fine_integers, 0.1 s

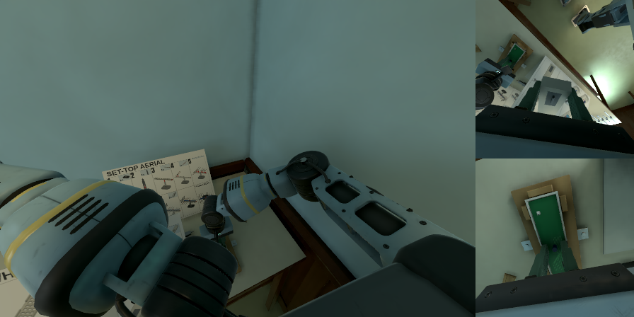R 451 -57 38, 0 -2 -100, -9 100 -2, 24. L 232 34 274, 22 19 -96, -62 79 1, 51. Base. Camera 116 -27 667, 79 -25 -56, -31 -95 0
45086,-5711,3820,-1394,31355,-265,2436,23209,3422,27387,-9278,27051,1564,5121,0,0,0

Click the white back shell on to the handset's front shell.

45223,-5804,4524,-1402,31370,-272,2436,23204,2791,27142,-9020,27060,1540,4124,4,12,1
